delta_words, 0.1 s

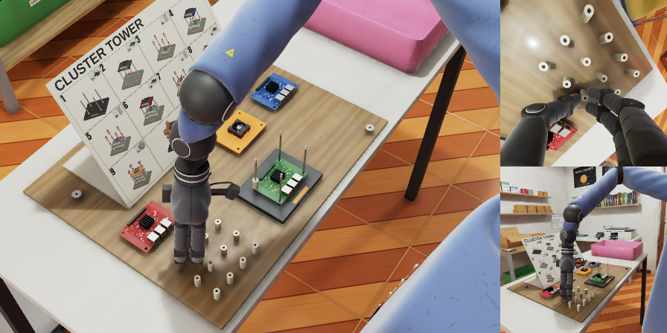R -116 1051 640, -9 98 -20, 7 -20 -98, 7, tips 0 -15 176, 15 15 178, -15 14 178. Camera 1088, 0 78 62, 100 0 0

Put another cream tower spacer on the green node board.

R right 0 tipaway 0 close 6t500502501i500496500m500494500
